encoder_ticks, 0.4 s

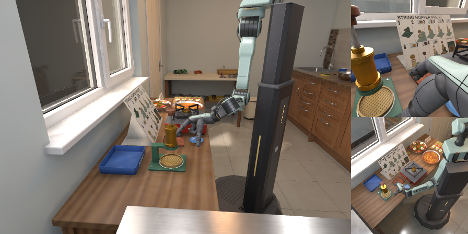R joints -110 5 98 -50 -87 118, 78 536 96, 7 58 -81, 100 -3 6, 115, tips 19 -13 147, 31 126 149, 8 125 150, -14 48 79. Torso joints 710. Base. Camera -546 1249 561, 66 -66 -35, -71 -71 -1
799,2107,3160,1475,1059,3395,115,19,-13,147,31,126,149,8,125,150,-14,48,79,710,0,0,2048

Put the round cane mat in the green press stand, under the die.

800,2148,3288,1494,877,3198,115,20,-13,148,31,126,149,8,125,150,-14,48,80,710,0,0,2048
